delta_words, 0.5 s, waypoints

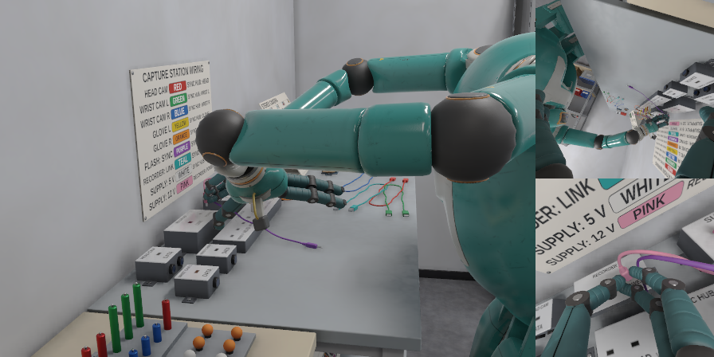R -157 370 1355, -71 67 20, 50 28 82, 0, tips 0 -8 144, 12 13 147, -12 -3 144. L 11 275 876, 31 67 68, -95 26 18, 126, tips 0 101 126, 12 -102 129, -12 -102 128. Base. Camera 1275, -1 24 97, 100 3 0

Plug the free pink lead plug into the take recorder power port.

R left 16 down 18 away 4 tipaway 3 tipleft 4t500510495i500486495m500495498 L right 0t500501500i500500500m500500500 B500500500
